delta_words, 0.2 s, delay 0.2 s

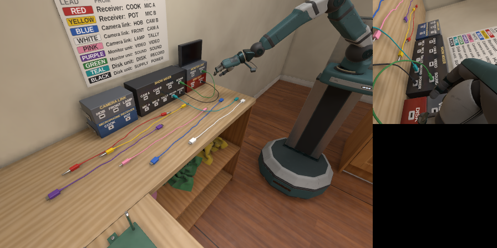R 185 398 980, -50 79 37, -82 -29 -49, 17, tips 15 24 125, 16 69 126, 6 43 74. Base. Camera 540, 0 62 79, 100 0 0

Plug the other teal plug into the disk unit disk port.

R right 64 down 3 near 14 tipnear 32 cw 19 tipright 5 open 1t500500500i500500500m500500499 B500500500
